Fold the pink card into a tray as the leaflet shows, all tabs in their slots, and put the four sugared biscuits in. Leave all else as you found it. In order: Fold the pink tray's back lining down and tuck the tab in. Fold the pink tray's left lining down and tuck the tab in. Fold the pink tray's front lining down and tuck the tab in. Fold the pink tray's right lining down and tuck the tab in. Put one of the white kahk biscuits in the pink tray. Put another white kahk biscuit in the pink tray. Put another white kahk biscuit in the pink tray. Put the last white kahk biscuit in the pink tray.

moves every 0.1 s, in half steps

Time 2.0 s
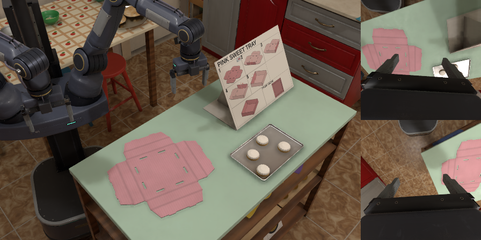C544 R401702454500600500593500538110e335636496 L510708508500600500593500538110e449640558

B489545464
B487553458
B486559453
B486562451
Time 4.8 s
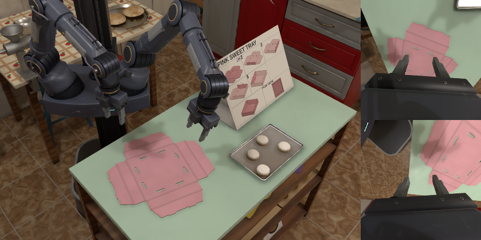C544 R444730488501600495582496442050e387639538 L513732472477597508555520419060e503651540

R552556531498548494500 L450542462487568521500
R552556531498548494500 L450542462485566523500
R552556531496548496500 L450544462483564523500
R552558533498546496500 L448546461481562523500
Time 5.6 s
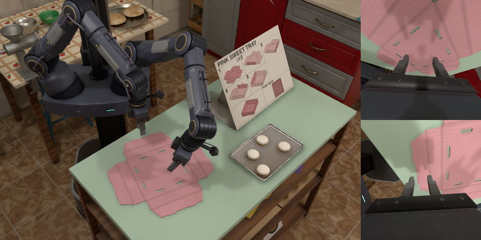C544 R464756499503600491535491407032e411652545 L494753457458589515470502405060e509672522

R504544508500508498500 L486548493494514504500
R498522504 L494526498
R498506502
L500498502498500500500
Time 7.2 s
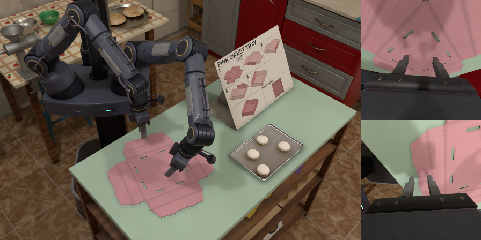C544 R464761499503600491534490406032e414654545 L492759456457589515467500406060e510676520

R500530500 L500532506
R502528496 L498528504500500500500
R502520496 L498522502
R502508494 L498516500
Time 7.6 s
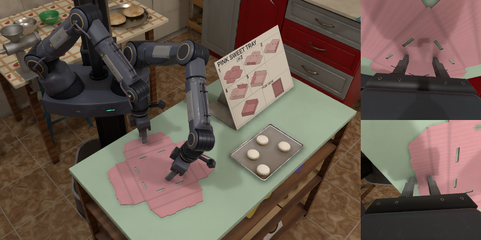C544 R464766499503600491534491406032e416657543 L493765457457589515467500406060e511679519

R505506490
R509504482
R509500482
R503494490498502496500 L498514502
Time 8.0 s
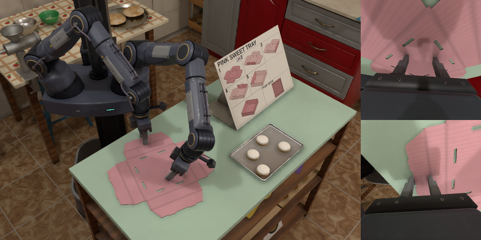C544 R465766497502600493534492406034e417659541 L493765457457589515467500406060e511679518

R502492492495502484500
R502488494494502470500
R502488494496502462500
R502488494498500464500
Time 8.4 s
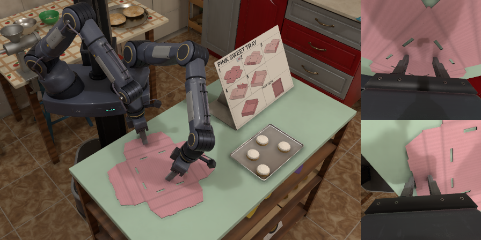C544 R465765497519598491531486406033e411654538 L493765456457589515467500405060e511679518

R504490494499492476500
R504490494497480490500
R506490494496474498500
R504488496496474504500
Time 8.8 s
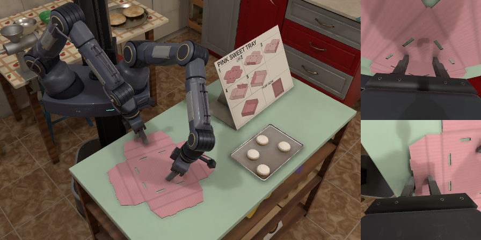C544 R466764497529596494541482411033e404652531 L493765456457589515467500405060e511679518

R504486494493484514500
R504480492487496523500
R507470488485508527500
R509460482487512525500
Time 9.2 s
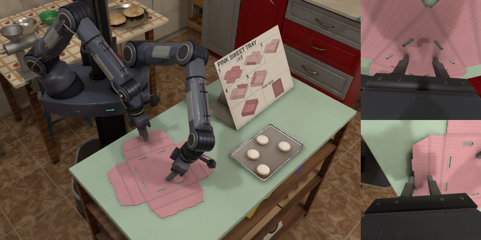C544 R466761496514599491548485414033e410653539 L493765456457589515468500405060e511679518

R513454475491512514500
R514456469494510502500
R514468469498506498500
R514480469500502500500
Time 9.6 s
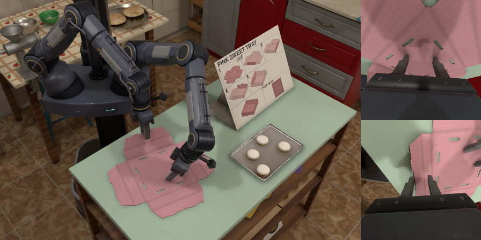C544 R468753491506599488543486411033e413655541 L493765456457589515467500405060e511679518

R513496475
R509506480498500498466
hold
hold
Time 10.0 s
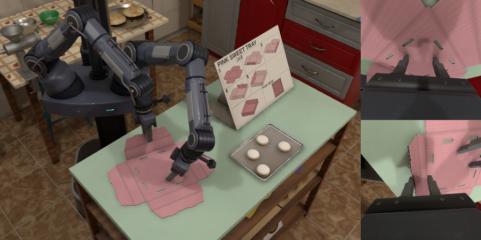C544 R470753488506599488543487411026e414657539 L493765456457589515467500405060e511679518

hold
hold
hold
hold
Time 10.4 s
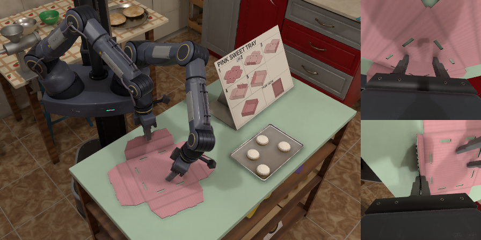C544 R471753487507599487543485411002e414657539 L493765456457589515467500405060e511679518

hold
R494504508512502507500
R493508512523502513500
R491514514531500514500
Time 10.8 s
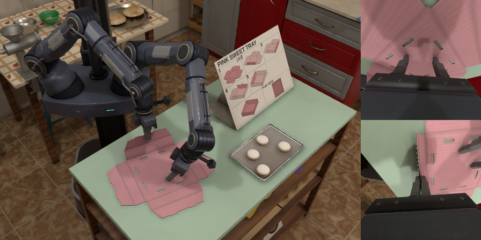C544 R470753488503600493543493410002e415659536 L493765456457589515467500406060e511679518

R491520514533500516500
R491526514533500516500
R491530512533500516500
R493530510531502514500
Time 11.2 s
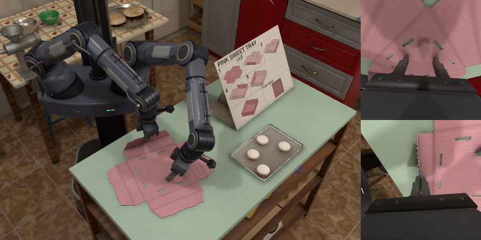C544 R469757490493599515543516411002e418669527 L493765456457589515467500406060e511679518

R494530506529502513532
R494522506518500507500
R494512504508500504500
hold
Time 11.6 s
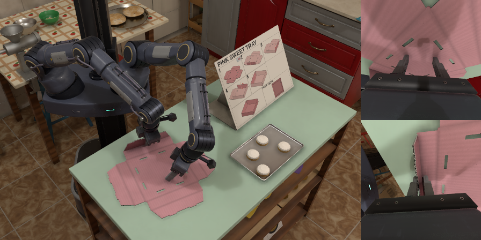C544 R469761491486595527542531414020e420678521 L493765456457589515467500406060e511679518

hold
hold
R500496502498500498500
R498478506486500493500
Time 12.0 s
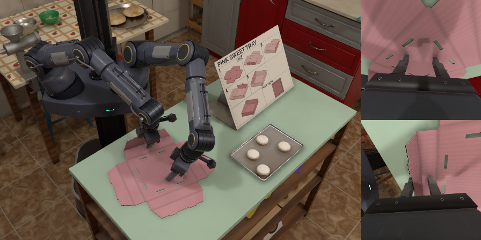C544 R469761490486595528541531414034e420678521 L493765456457589515467500406060e511679518

R495458512473500487500
R489442521469500484500
R483444529469500486500
R478464541475500489500
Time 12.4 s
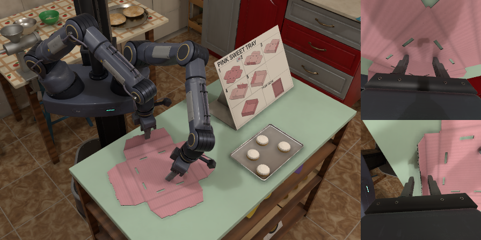C544 R467752494496600508543508410034e414659534 L493765456457589515467500406060e511679518

R475490551484500493500
R478516539492500496500
R489530523
R500524500
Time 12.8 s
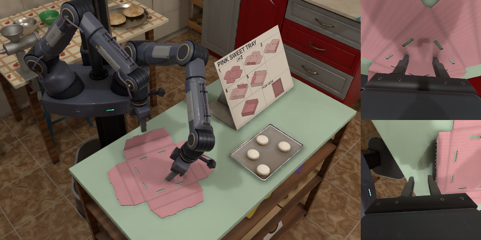C544 R463753502500600499543500410034e411652542 L493765456457589515467500406060e511679518

R509508482
R514492465
R520486457
R522490451
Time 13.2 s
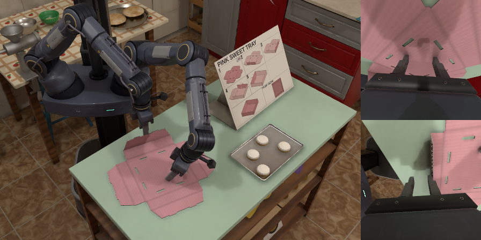C544 R466753496500600500543500410033e413656538 L493765456457589515467500406060e511679518

R525498445
R525510445
R522522451
R516532463
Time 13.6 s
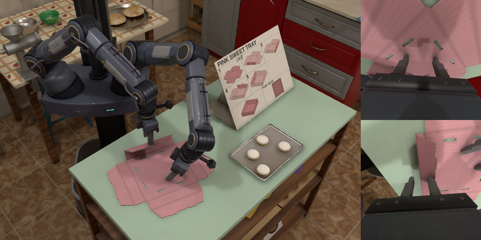C544 R471754485499600500543500410033e417664531 L493765456457589515467500406060e511679518

R509536476
R503534490
R498530500500500500480
R496522504
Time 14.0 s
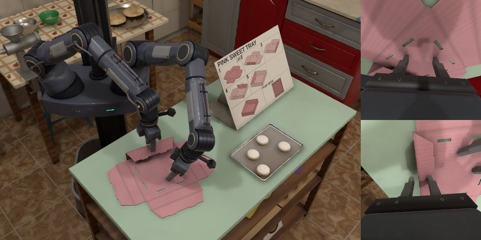C544 R473759482500600499543499410034e419668528 L493765456457589515467500406060e511679518

hold
hold
hold
hold
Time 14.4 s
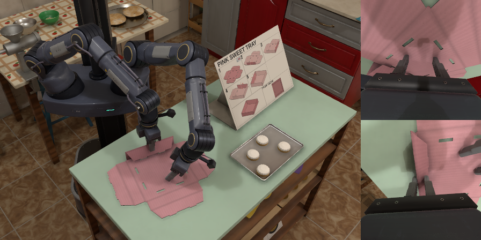C544 R473760482500600499544499410016e419669528 L493765456457589515467500406060e511679518

hold
R496510502
R496514500
R498516498
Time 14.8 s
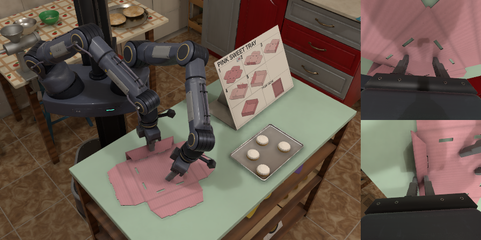C544 R473761482500600499544499410015e419669528 L493765456457589515467500406060e511679518

R500516496
R500512494
R502508492
R502504492
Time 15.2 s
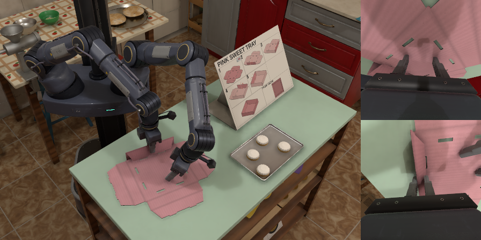C544 R473762481500600500544500410015e419671527 L493765456457589515467500406060e511679518

R500500494
hold
hold
L498492504
R500500498 L498474504
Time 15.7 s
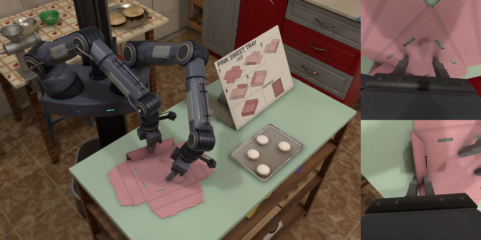C544 R474762480500600500544500410015e420671527 L493764457457589515467500406060e511679518

R505500512 L501472514
R508500530500502500500 L507484528
R514500547 L516496543500502500500
R519500559 L519498553
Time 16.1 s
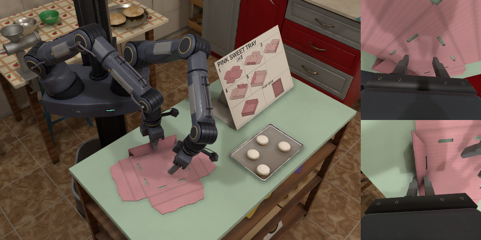C544 R476762485500600499543500409015e421670530 L495761461457589515467500406060e512675523

R523500565502502500500 L521498561
R523500567 L521498563500502500500
R521500561 L519498559
R519500553 L517498553
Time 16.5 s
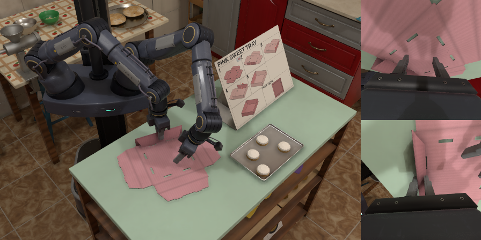C544 R482762499500600500542500409015e423668538 L500761475457589516466500406060e516669532

R514500541500502500500 L512498541
R510500532500502500517 L510498530500502500500
R505502520 L505498516
L500498506
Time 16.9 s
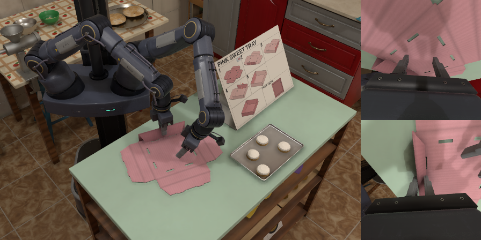C544 R484762505500600499540499409014e424668542 L502761480457589516465500406060e517666536

hold
hold
hold
hold
hold
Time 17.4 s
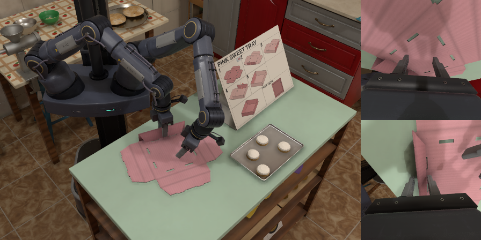C544 R484763505500600500541500409032e424668542 L502761480457589516465500406060e517666536

R494470500500496500500
R484446499500490498500
R458440494500476498500
R431456489502458498500
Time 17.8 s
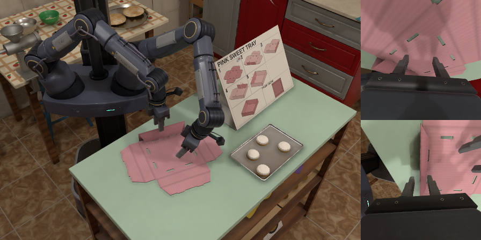C544 R480754504501600500549500413032e419661542 L502761480457589516465500406060e516666536

R415474486502444498500
R409490485500436496500
R411498480500432496500
R419498474500432496500
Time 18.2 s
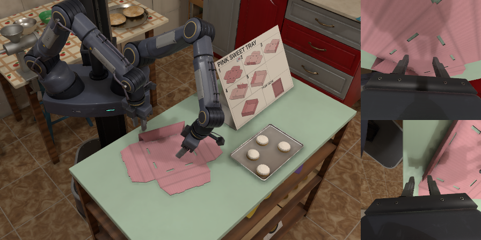C544 R460751500503600501585498447032e405650536 L502761480457589516465500406060e517666536

R436498457500432496500
R451498438500428496500
R474500425500430496500
R490500416498430494500
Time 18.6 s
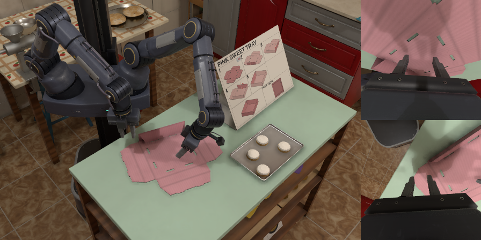C544 R452751486505600503600495496032e395650524 L502761480457589516465500406060e517666536

R500502414498432494500
R504506412498434494500
R504524422498442494500
R503542438498452494500
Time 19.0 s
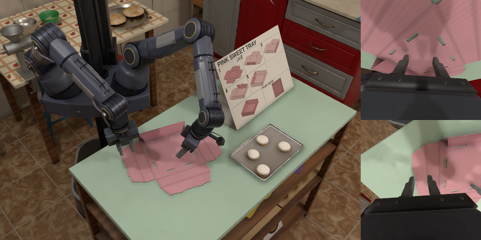C544 R452755469508600505591491540032e392659511 L502761480457589516465500406060e517666536

R500550464498468496500
R499546486498484498500
R498528498498494498500
hold
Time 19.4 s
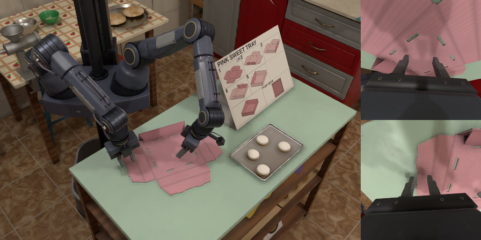C544 R453763465508600505586490550032e394666505 L502761480457589516465500406060e517666536

hold
hold
R500512502498502500500 L496514494500502500500
R502526502498504502500 L495526488500504500500
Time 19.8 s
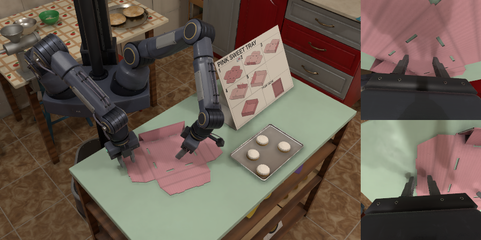C544 R453765465508600504586491549032e394666505 L502763479457589517464500407060e517667535

R502524504 L495526490500504500500
R504508504500502500500 L498518498
R510504507
R517504511
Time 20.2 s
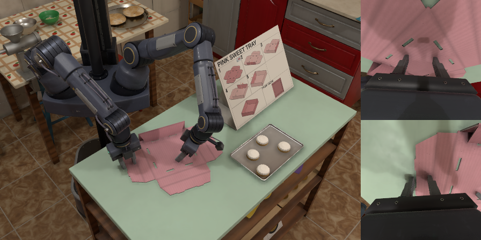C544 R454766466507600504587492548033e396668505 L502765479458589517463500407060e517670533

R517500511
R510494507500500496500
R508490508493500484500
R508488508485498473500
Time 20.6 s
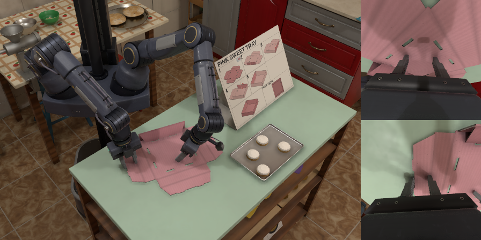C544 R454766466512599500587489548033e395667506 L502765479457589517463500407060e517670533

R508488508478496469500
R508490506479498473500
R508490506487510481500
R510492505495520490500
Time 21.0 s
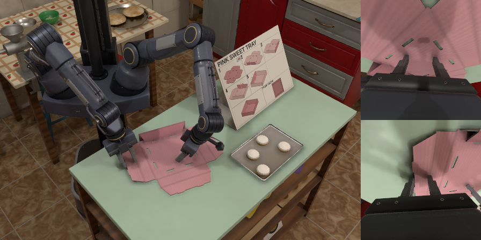C544 R455764466527595486587483546033e390659509 L502765478458589517463500407060e517670533

R510492505502526498500
R508492504506526502500
R510488505516516505500
R512480507524504509500
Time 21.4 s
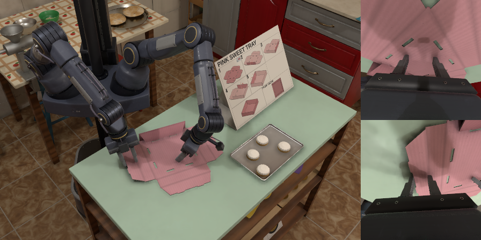C544 R455763466520597489593484532033e393659512 L502765479458589517462500407060e517670533

R516470509529494511500
R521462513527488511500
R529458515516488505500
R533460518506488500500
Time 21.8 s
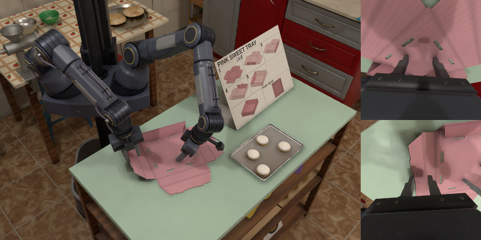C544 R459755467513599505592486536033e395664508 L502765478458589517463500407060e517670533

R535470518500492498500
R531482516500498500500
R525496513
R516506509
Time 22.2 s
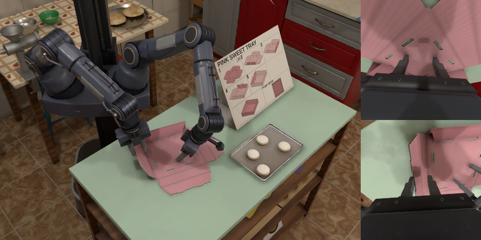C544 R464752469512599505592487538032e398664510 L502765478458589517463500407060e517670533

R510506507
R506502506500500498467
hold
hold
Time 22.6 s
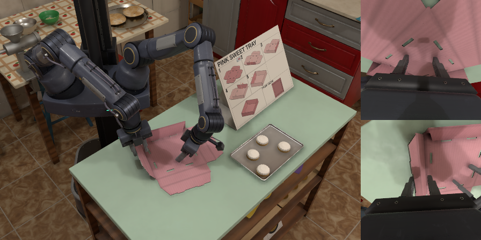C544 R465753470512599505591487538032e399665510 L502765478458589517463500407060e517670533

hold
hold
hold
hold
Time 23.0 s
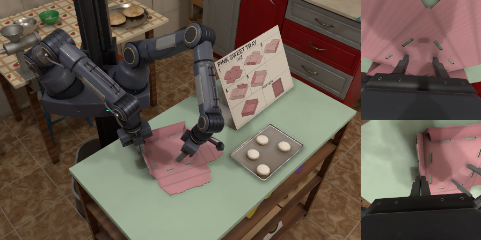C544 R465753470513599505591486538002e399665510 L502765478458589517463500407060e517670533

hold
hold
hold
R492504500495500512500
R488508499491500522500
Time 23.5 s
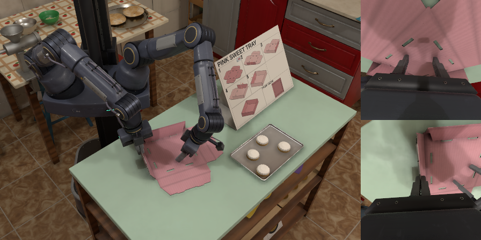C544 R465753470509600503592491538001e400665511 L502765478458589517463500407060e517670533

R486514497488498531500
R484520497486498533500
R486526497486500533500
R488530497486500533500
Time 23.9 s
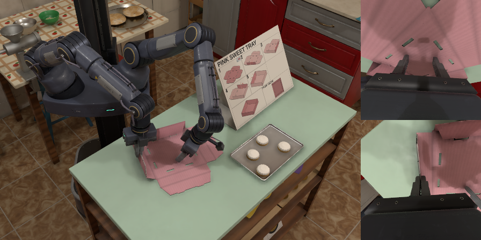C544 R462757469486599494591515538001e410670515 L502765478458589517463500407060e517670533

R492530498488500531500
R494528500489500525532
R496520502493500514500
hold
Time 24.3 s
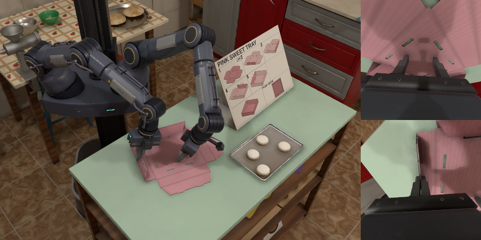C544 R462761469472595488588531536001e418678518 L502765478457589517463500407060e517670533

hold
hold
hold
R498496500
